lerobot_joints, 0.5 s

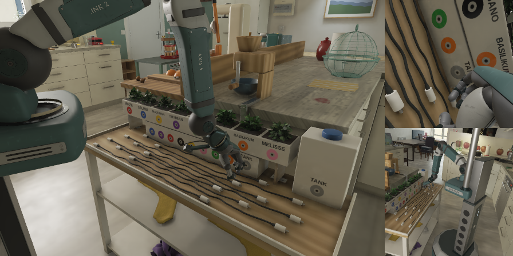R joints 2 57 116 -32 -43, 567 -30 52, 15 -42 -90, 85 52 -9, 13, tips 17 27 106, 17 66 108, 6 44 75. Torso joints 664. Base. Camera 143 -571 504, 40 83 -39, 90 -44 -1
{"j1.pos": 2.0, "j2.pos": 56.6, "j3.pos": 116.1, "j4.pos": -32.2, "j5.pos": -43.2, "grip.pos": 13, "thumb_x.pos": 17.2, "thumb_y.pos": 27.4, "thumb_z.pos": 106.4, "index_x.pos": 17.4, "index_y.pos": 66.4, "index_z.pos": 107.6, "middle_x.pos": 6.2, "middle_y.pos": 43.5, "middle_z.pos": 74.6, "t1.pos": 663.8, "forward.pos": 0.0, "left.pos": 0.0, "turn_left.pos": 0.0}

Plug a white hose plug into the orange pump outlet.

{"j1.pos": 0.4, "j2.pos": 61.6, "j3.pos": 112.6, "j4.pos": -35.3, "j5.pos": -41.6, "grip.pos": 13, "thumb_x.pos": 17.0, "thumb_y.pos": 27.8, "thumb_z.pos": 107.0, "index_x.pos": 16.8, "index_y.pos": 66.6, "index_z.pos": 108.0, "middle_x.pos": 6.2, "middle_y.pos": 43.5, "middle_z.pos": 74.7, "t1.pos": 663.8, "forward.pos": 0.0, "left.pos": 0.0, "turn_left.pos": 0.0}
